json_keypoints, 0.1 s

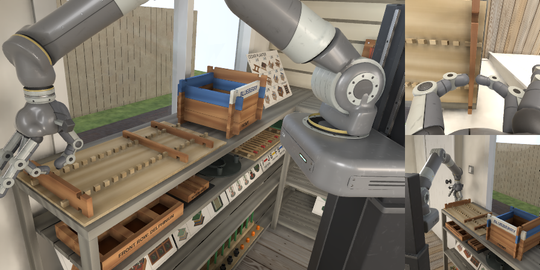R 733 -16 77, -1 0 -100, 64 77 0, 12, tips 0 -19 157, 30 124 157, 0 17 160, -30 125 157. Base. Camera 434 618 448, -9 -92 -39, -100 7 6
{"arm": {"points": [733.6, -16.0, 196.5, 722.4, -28.1, 76.6, 743.1, -3.1, 76.5], "thumb": [0.0, -19.1, 157.4], "index": [30.3, 124.3, 157.0], "middle": [0.0, 16.6, 160.5], "ring": [-30.3, 124.7, 157.0]}, "base": [0.0, 0.0, 0.000]}

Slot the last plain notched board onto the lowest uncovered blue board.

{"arm": {"points": [737.4, -19.5, 184.4, 726.9, -31.7, 64.4, 747.7, -6.6, 64.4], "thumb": [0.0, -19.2, 157.3], "index": [30.3, 124.0, 157.5], "middle": [0.0, 16.5, 160.4], "ring": [-30.3, 125.0, 157.2]}}
